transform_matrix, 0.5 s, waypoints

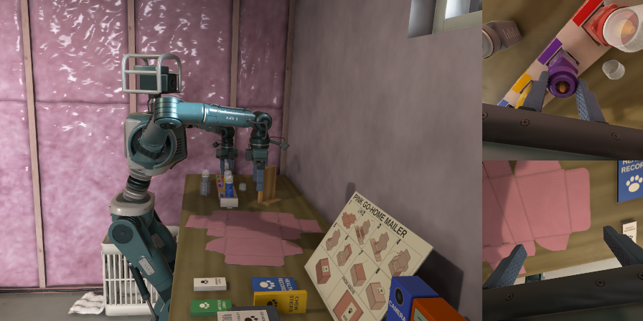R 434 -415 1081, 0 0 -100, 0 -100 0, 110. L 352 320 941, 0 0 -100, 84 54 0, 38. Base. Camera 283 -1680 1424, 7 98 -21, 100 -6 4
right matrix: 1.000 0.000 0.000 0.434 0.000 -1.000 0.000 -0.415 0.000 0.000 -1.000 1.081; gripper: 0.110
left matrix: -0.544 0.839 0.003 0.352 0.839 0.544 -0.001 0.320 -0.002 0.002 -1.000 0.941; gripper: 0.038
base: 0.000 0.000 0.000

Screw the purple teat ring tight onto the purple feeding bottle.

right matrix: 1.000 0.000 0.000 0.434 0.000 -1.000 0.000 -0.416 0.000 0.000 -1.000 1.081
left matrix: -0.545 0.839 0.002 0.351 0.839 0.545 0.002 0.320 0.001 0.003 -1.000 0.934; gripper: 0.028
